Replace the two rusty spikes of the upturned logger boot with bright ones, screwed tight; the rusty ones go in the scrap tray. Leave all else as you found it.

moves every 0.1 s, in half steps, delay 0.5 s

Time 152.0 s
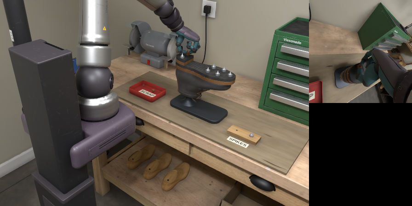C531 R535620555500600500598500520004t517533606i518559608m507545562r490542556l478542551e457522491

R494498499500630500500t500494501i500505500
R494498499499648498500t500494501i499508500m500499505r500499504l500498504
R494498499499654498500i499506500m500498507l500499503
R494498499498656500500i499503500m500499509r500499507l501498506
R496498501500656500500l501500503
R496500501500656500500m499500504r500500504l500500503
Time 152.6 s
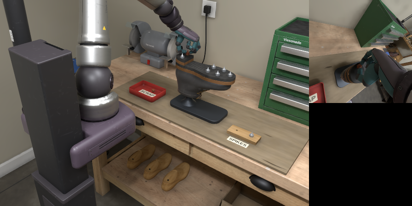C531 R535620555499600500598501483009t517530606i518562608m507545562r490542556l478542551e454526500

R498500501500656502500m499500503r500500502l500500502
R498500501500648502500m500500502r500500502
R498498500500608502500
R500498498500564502500l500500501
hold
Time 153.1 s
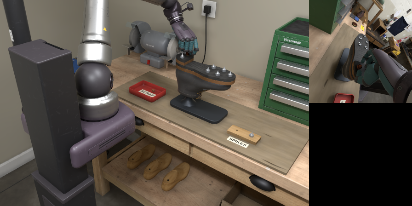C531 R534620555500600501545500410015t517526607i517568608m507543572r490540563l479540557e459544523

hold
R501498496500502502500l501499501
hold
hold
R501500496t500505500i501495500
